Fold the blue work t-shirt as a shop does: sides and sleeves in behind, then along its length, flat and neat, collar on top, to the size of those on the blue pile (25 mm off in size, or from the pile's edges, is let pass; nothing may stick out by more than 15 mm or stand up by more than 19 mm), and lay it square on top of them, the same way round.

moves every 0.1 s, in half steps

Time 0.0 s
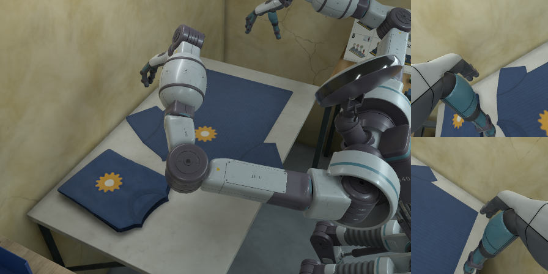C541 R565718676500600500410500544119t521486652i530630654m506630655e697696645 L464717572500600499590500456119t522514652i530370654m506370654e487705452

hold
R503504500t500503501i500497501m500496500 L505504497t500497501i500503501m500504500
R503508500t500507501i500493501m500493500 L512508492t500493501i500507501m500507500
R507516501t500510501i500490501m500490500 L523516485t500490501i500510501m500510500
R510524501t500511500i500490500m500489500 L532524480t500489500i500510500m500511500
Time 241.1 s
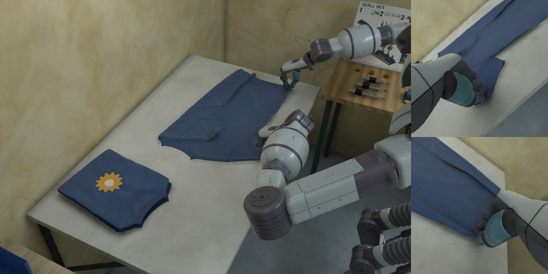C541 R602789672499600500414500552000t520547654i528564655m506561654e738711665 L565789557500600500576500436000t520446653i530431655m507439654e543727431

R497494503 L489462507
R496494505501502498500 L488456508e491472508
R496492505 L485456508500498500500
R495492503498502499500 L484456510
R493494505497502497500 L480460512
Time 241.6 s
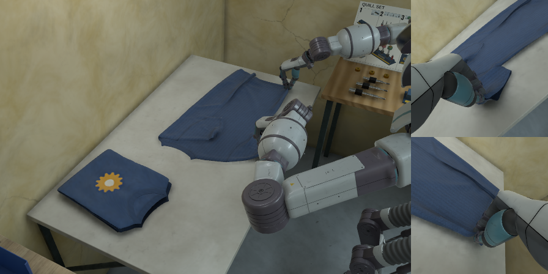C541 R601787673500600500415500553000t520547654i528564655m506561654e737712665 L561778559500600500577500436000t520446653i530431655m506439654e541722432

R493494505497502495500 L478460513
R493494505495500493500 L477462515500498500500
R493494505495500493500 L475462518e491474516
R493494505497500495500 L473464519500498500500
R493496505498502493500 L472464521
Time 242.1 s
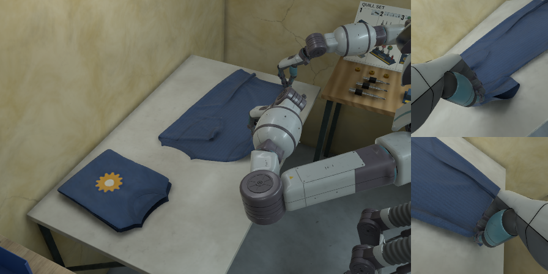C541 R600786674505600496416507553000t520547654i528564655m506561654e734715666 L555769563500600500578500437000t520446653i530431655m506439654e539716435

R493494505497502495500 L472466521500498500500
R493494505497500495500 L469466521
R493494505497500495500 L469468521500498500500
R493496505495500493500 L469468521e495480519
R491496505495502493500 L468470523500498500500e493476518
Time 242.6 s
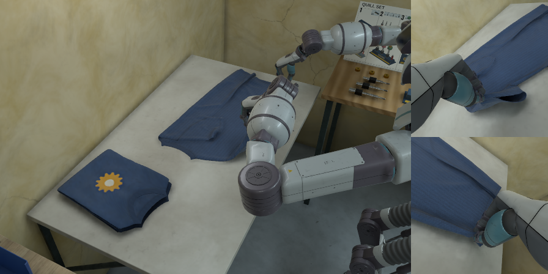C541 R598784675511599493416513553000t520547654i528564655m506561654e730717666 L547761568500600499579499438000t520446653i530431655m506439654e537712439

R492496506496502492500 L468470523500498500500
R492496506496502492500 L469474521498498499500
R492494506495500493500 L466472521498498499500
R491496505495500493500 L466474521
R493498505495500493500 L465474523498498499500
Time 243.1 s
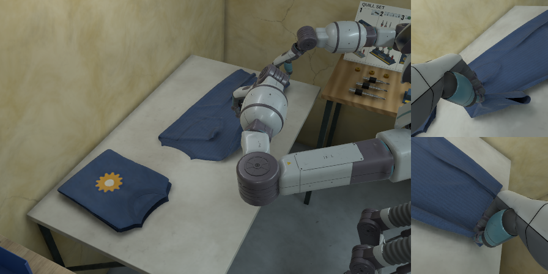C541 R596783677517598489418520554000t520547654i528564655m506562654e725721667 L539754574501600498580498439000t520446653i530431655m506439654e536707444

R492496506496500492500 L465474523
R492496506496502492500 L464474524498498499500e495478522
R491498505495502493500 L464478524498498499500
R492498506495502493500 L464478524
R493498505495500493500m500495497 L466482521500498497500
